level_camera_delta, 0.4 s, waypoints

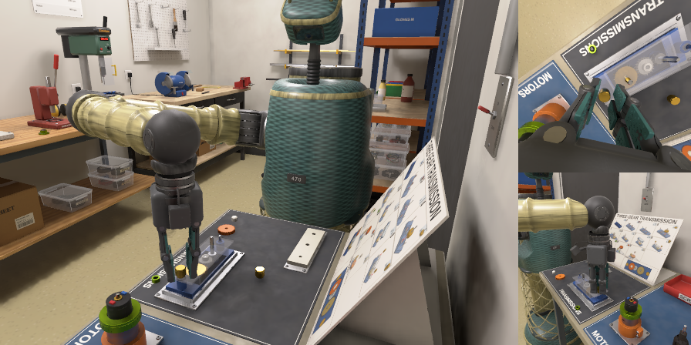R -137 359 542, -1 100 -1, 95 1 32, 25. Camera 429, 0 32 95, 100 -1 0

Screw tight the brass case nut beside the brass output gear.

R500500501500500500483
